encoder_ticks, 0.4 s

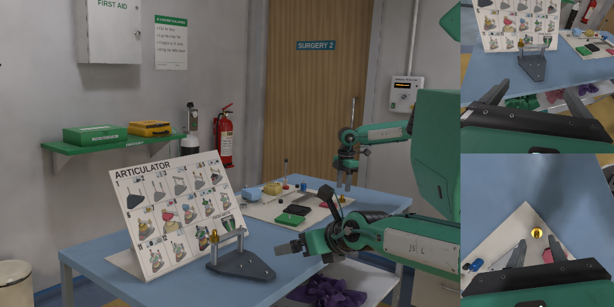R joints 102 122 -115 121 -104 81 -25, 245 -607 72, 0 0 -100, -45 89 0, 45. L joints 47 78 -70 135 60 -20 8, 465 192 156, 50 -71 -50, -82 -57 -1, 110. Torso joints 696. Base. Camera 538 1056 540, 10 -97 -21, -99 -11 3
3211,3437,734,3430,868,2965,1763,45,2581,2933,1248,3585,2731,1817,2139,110,696,0,0,2048

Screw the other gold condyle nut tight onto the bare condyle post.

3215,3421,662,3406,837,2903,1771,45,2579,2933,1248,3585,2729,1818,2139,110,696,0,0,2048
